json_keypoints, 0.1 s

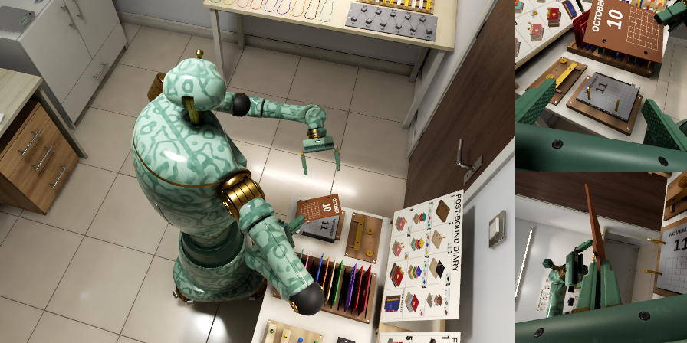R 245 -293 212, 98 18 -9, 0 -47 -88, 3. L 433 -167 200, -38 -81 -45, -85 49 -18, 110. Base. Camera -187 -711 1521, 27 44 -86, 84 -55 -2
{"right": {"points": [127.1, -314.1, 223.6, 244.6, -287.4, 222.5, 244.7, -298.1, 202.5]}, "left": {"points": [478.5, -69.9, 254.0, 378.0, -135.0, 188.6, 488.6, -199.3, 211.8]}, "base": [0.0, 0.0, 0.000]}

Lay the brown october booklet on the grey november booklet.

{"right": {"points": [148.6, -276.1, 196.3, 268.6, -267.4, 198.7, 267.8, -273.2, 179.6]}, "left": {"points": [478.5, -69.8, 253.9, 377.9, -135.0, 188.6, 488.5, -199.2, 211.8]}, "base": [-0.1, 0.0, 0.000]}
